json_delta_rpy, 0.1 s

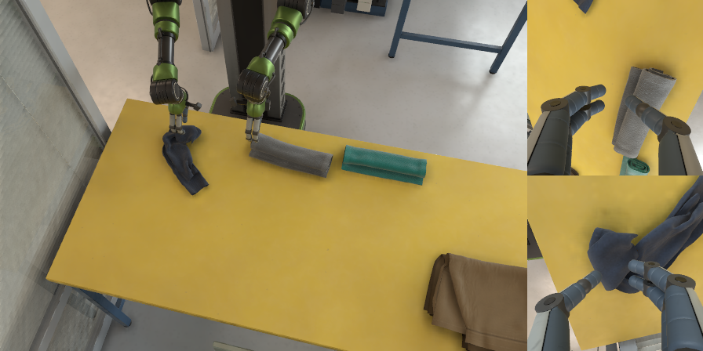R 439 -112 870, 15 0 -99, 99 0 15, 34, tips 0 -26 145, 12 25 146, -12 25 146. L 466 161 942, 37 0 -93, -93 0 -37, 26, tips 0 22 146, 12 -20 147, -12 -21 147. Base. Camera 1323 444 2328, -45 -14 -88, -24 97 -3

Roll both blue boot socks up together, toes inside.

{"right": {"grip": 0.28}}
